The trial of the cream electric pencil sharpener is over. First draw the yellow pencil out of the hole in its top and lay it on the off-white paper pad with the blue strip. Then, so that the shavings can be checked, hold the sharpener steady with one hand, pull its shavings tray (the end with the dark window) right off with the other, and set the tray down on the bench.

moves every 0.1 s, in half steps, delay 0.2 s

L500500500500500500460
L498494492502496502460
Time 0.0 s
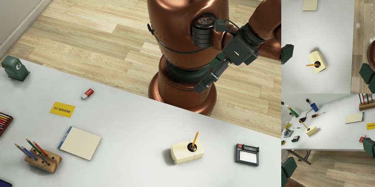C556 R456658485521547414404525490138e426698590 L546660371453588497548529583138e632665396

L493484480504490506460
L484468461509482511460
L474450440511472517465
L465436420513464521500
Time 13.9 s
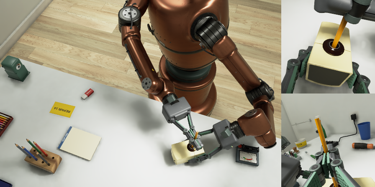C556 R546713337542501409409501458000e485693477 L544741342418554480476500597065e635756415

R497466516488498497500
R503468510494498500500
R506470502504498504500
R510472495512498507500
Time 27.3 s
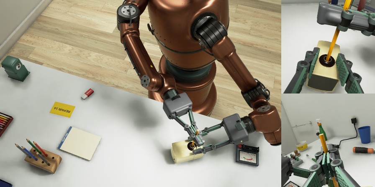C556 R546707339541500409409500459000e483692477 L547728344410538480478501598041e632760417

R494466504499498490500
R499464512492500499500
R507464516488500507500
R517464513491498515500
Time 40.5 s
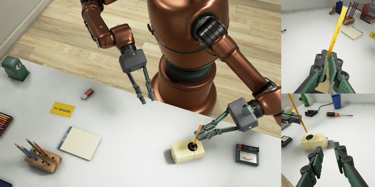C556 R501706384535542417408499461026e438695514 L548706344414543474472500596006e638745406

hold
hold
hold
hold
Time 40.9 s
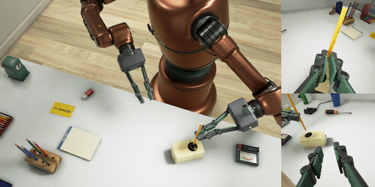C556 R501707384535544417408500461026e438695514 L548706344413543474472500596006e638745406

R500496502
R500494504
R500494506
hold
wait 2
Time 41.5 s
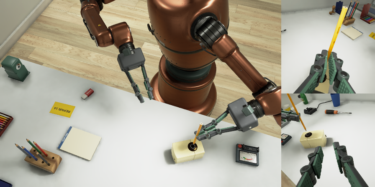C556 R501706385535544417408500461026e437694515 L548706344413543474472500596006e638745406

R500498500
L498496502506498504500
L494494502512494507500
L486492501525488512500
L476490502533484516500
L462492504539482518500
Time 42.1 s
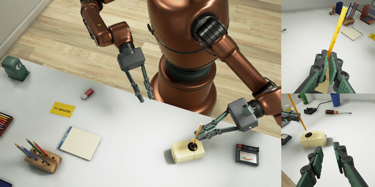C556 R501706385535544417408500461026e437694515 L548706344413542474470496595006e638745406

L450492505543480519500
L438496506543480519500
L430498504545480519500
L418502507545480517500
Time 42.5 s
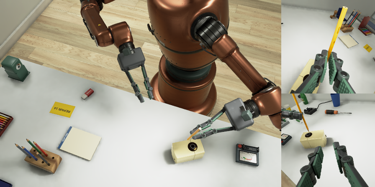C556 R501706385535544417408500461026e437694515 L542705344412539474462473589006e637744405

L410502508547482515500e476490463
L402504508547482513500
L396506509549482513500
L390510509549480511500
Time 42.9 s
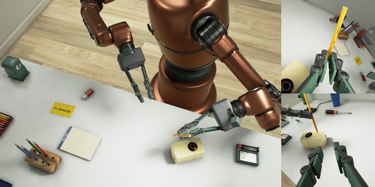C556 R501706385535544417408500461026e437694515 L529705345411538475457449574006e633743400

L386510511549480511500
L384512511549480509500
L382514511549482507500
L380516512548482505500
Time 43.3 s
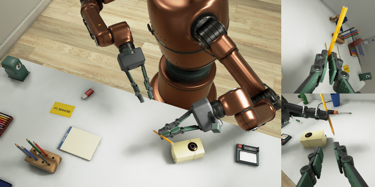C556 R501706385535544417408500461026e437694515 L512707346411539476454429553006e628737391

L380516510548480505500
L380516510548480503500
L382516509548480501500
L382518511548480499500
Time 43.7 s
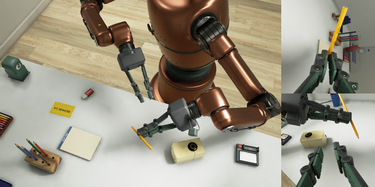C556 R501706385535544417408500461026e437694515 L493709348412543478452417528006e619729380

L384518509548478499500
L388518511548478497500
L392518511548476495500
L398518508548476493500e411424458
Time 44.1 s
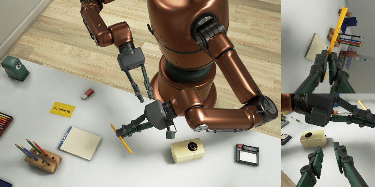C556 R500706385535544417408500461026e437694515 L475712349415549480450413500006e607717371

L402518508548476493500
L408518508546474491500
L414518507546474491500
L420518505543474489500
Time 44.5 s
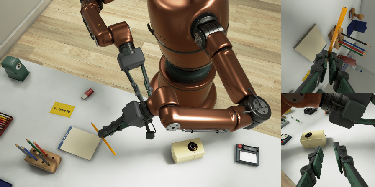C556 R501706385535544417408500461026e438694515 L459716351419557483449419472006e592706364

L424518505543474487500
L428518507543474485500
L432520508543472485500
L439520512541472483500
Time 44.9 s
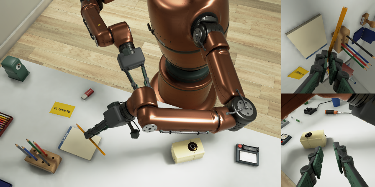C556 R501706385535544417408500461026e438694515 L446719351425565487450432446006e575705361

L445520511539470482500
L452520509539470480500
L458518509537470480500
L464520506537470478500
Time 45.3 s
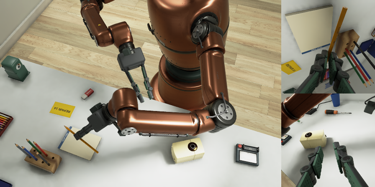C556 R500706385535544417408500461026e437694515 L436722353433574492455451425006e559706362

L470520506535468478500
L476522506533468476500
L482522505532468474500
L488522505530468472500
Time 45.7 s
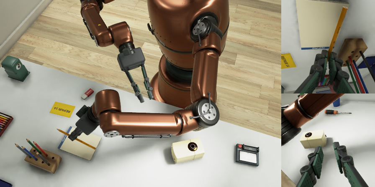C556 R500706385535544417408500461026e437694515 L431726354444583498464473411006e546706364

L492524503528468472500
L496534502523472477500
L498544502517478483500
L500550502
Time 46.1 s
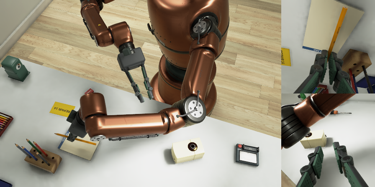C556 R500706385535544417408500461026e437694515 L429729354456590504477493403006e535704366

L500548502506494496500
L500538502502498498500
L502526500
hold
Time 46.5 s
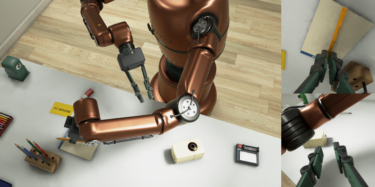C556 R500706385535544417408500461026e437694515 L428737354461592506485500401006e534706367

hold
L500500502
hold
hold
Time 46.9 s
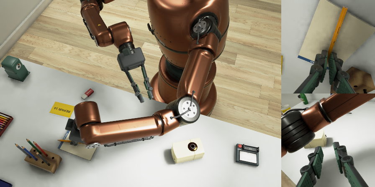C556 R500706385535544417408500461026e437694515 L429740354462592506485500401006e534707367

L500498500500500500518
hold
hold
L500498502
hold
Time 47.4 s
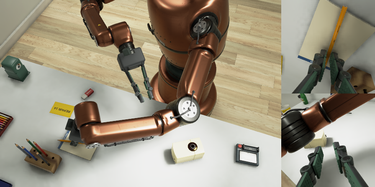C556 R500706385535544417408500461026e437694515 L429740354462592506485500401019e534707367

hold
L500494500
L500484500
L504468498500500504500
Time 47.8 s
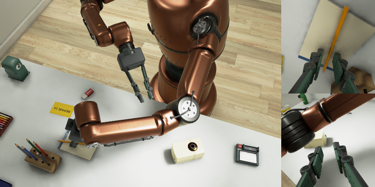C556 R500706385535544417408500461026e437694515 L429739354462592506485500401024e534707367

L508452494499498510500
L527446480499496520540
L554452463500494532540e604518471
L585464447500494538540e646528469
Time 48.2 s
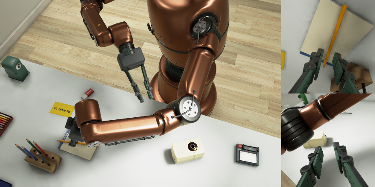C556 R500706385535544417408500461026e437694515 L429734353458590505486499401024e537705366

L612474437502492536540e671526473
L630480436502494532540e681514485
L641484441502494526540e680504497
L643488449501494520537e671498507
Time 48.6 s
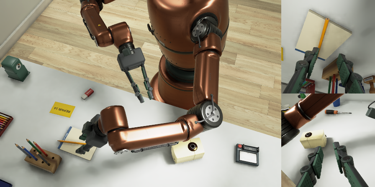C556 R500706385535544417408500461026e437694515 L445729344441581504490497401053e561709362

L644490457501494514500e655498516
R500500502500500500474 L644492463503492510500e644506525
L648490469503492508500e632518532
L653490472504492506500
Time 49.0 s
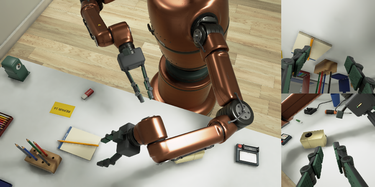C556 R500706385535544417408500461025e437695515 L467727336433574502494497400089e587710363

L655490478504492504500
L657490484504492502500
L658488492504492500500
L660486498504492498500
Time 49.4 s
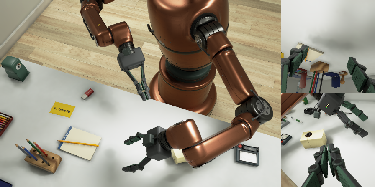C556 R500706385535544417408500461000e437695515 L490725333430571500498499400090e606715370

L659486506504490496500
R506500496 L659484512504490494500
R517502483498502500500 L658482522503488490500e576522555
R536506464498504500500 L656482528505488486500
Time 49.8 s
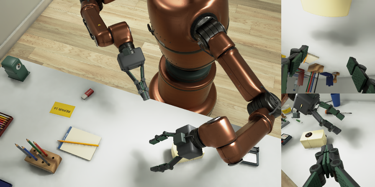C556 R501706385535544417408500461000e437695515 L514723333430572498503500400090e621720378

R558510440498506500500 L655482536505486482500
R579514421498508500500 L649486545507484478500
R590514408498508500500 L638490551506482470500e574466553
R596514404498508500500 L615498551506480466500e573436550
